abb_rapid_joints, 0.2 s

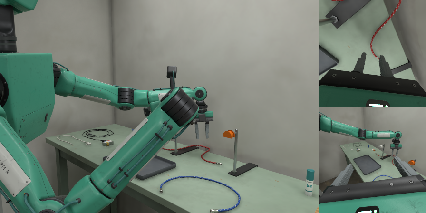R joints 43 20 -13 96 108 -89 121, 585 -92 359, -16 97 -16, 96 19 21, 110. L joints 64 38 -49 53 66 -91 -81, 757 435 112, 7 -14 -99, 100 4 6, 35. Torso joints 677. Camera 598 -972 522, -3 98 -18, 100 3 0
T_ROB_R: MoveAbsJ [43.3,19.6,-13.0,96.1,108.4,-88.9,121.3], vmax, fine, tool0;
T_ROB_R: g_MoveTo 110.0;
T_ROB_L: MoveAbsJ [64.5,38.0,-48.6,53.1,66.5,-91.4,-81.4], vmax, fine, tool0;
T_ROB_L: g_MoveTo 35.4;
Set_torso [677.3];

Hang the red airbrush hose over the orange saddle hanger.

T_ROB_L: MoveAbsJ [62.3,36.5,-48.8,50.9,65.4,-87.9,-82.4], vmax, fine, tool0;
